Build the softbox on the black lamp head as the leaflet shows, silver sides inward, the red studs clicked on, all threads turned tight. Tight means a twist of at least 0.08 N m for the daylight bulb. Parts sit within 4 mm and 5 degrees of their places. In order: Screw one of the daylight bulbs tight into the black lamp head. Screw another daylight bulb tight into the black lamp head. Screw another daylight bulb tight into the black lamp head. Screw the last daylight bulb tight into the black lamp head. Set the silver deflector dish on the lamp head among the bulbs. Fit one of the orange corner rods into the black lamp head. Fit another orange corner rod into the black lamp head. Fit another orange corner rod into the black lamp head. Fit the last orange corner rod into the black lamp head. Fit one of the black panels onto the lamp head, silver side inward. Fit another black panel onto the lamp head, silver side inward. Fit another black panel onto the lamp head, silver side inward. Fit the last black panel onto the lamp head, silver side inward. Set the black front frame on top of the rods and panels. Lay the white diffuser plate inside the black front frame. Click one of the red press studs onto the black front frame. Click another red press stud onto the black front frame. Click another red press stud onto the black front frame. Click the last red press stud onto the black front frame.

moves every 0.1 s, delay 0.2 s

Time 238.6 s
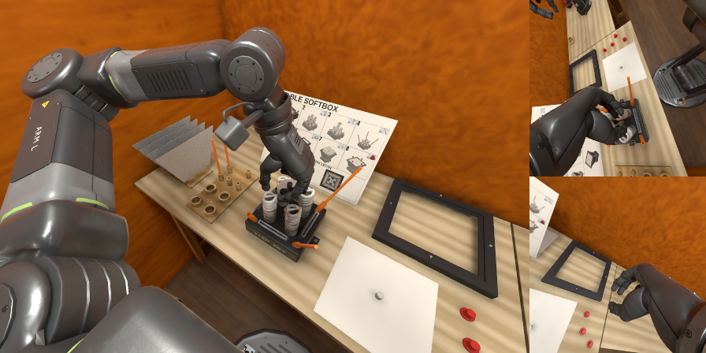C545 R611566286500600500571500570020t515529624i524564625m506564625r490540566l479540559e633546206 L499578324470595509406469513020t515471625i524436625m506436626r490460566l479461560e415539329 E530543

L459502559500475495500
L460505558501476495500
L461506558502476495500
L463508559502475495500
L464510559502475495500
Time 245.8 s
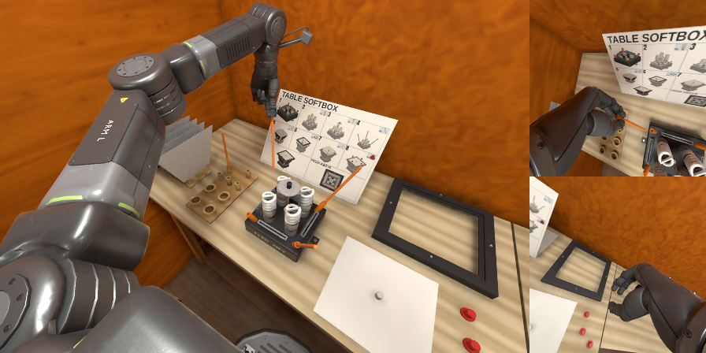C545 R611566286500600500571500570020t515529624i524564625m506564625r490540566l479540559e632546206 L505580395508589455515454412000t515458625i524444626m506449625r490459561l479460555e450540340 E530543

hold
hold
L498499499
hold
hold
hold
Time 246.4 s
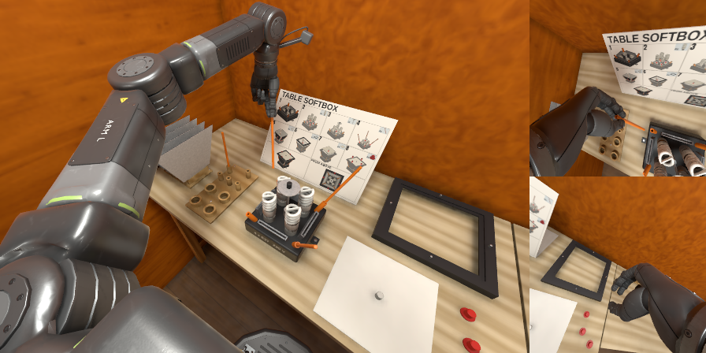C545 R611566286500600500571500570020t515529624i524564625m506564625r490540566l479540559e632546206 L504580395508589455515454412000t515458625i524444626m506449625r490459561l479460555e450540340 E530543

L506503495
L512508492
L513513489
L509514489e497503500
L504514490
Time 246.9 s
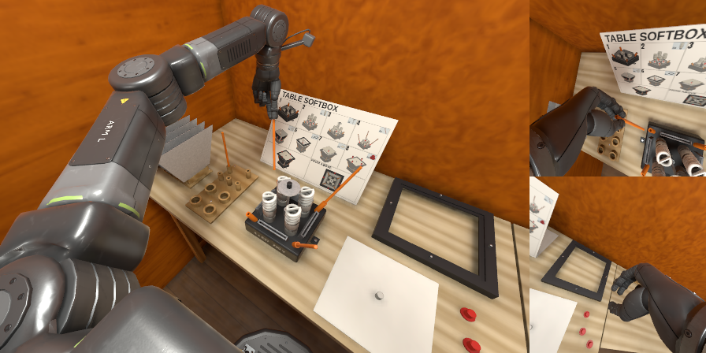C545 R611566286500600500571500570020t515529624i524564625m506564625r490540566l479540559e632546206 L508583394508589455515454412000t515458625i524444626m506449625r490459561l479460555e450541340 E530543

L501512492
L499511493
L499509494
hold
L500502498
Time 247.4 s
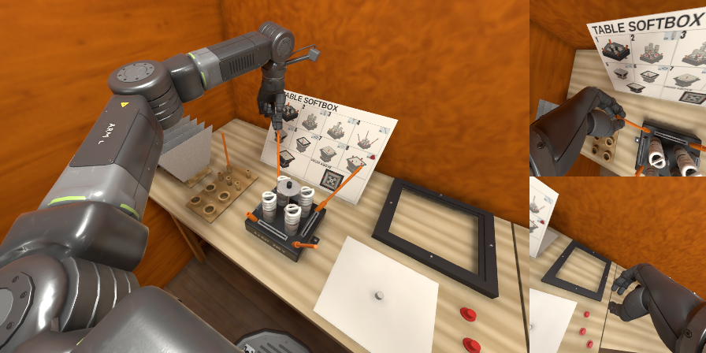C545 R611566286500600500571500570020t515529624i524564625m506564625r490540566l479540559e632545206 L509589390508589455515454412000t515458625i524444626m506450625r490459561l479460555e447543340 E530543

hold
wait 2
L499497500
L499492503
L498487505
L498485506
